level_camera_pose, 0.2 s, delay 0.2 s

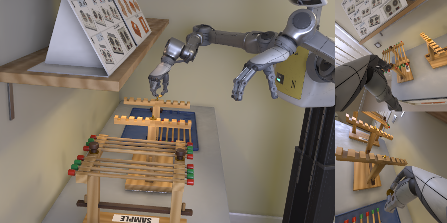R -4 491 1726, 5 100 6, -69 7 -72, 9, tips 17 33 122, 18 69 124, 7 48 68, -11 46 60. L 276 294 1111, 0 100 0, 96 0 28, 104, tips 9 10 133, 25 -112 135, 6 -113 135, -11 -113 131. Base. Camera 755, 2 31 95, 100 -6 0
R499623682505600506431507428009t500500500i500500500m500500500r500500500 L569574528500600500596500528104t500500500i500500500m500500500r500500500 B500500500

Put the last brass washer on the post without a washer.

R500614658501600502429502430000t499508497i501492497
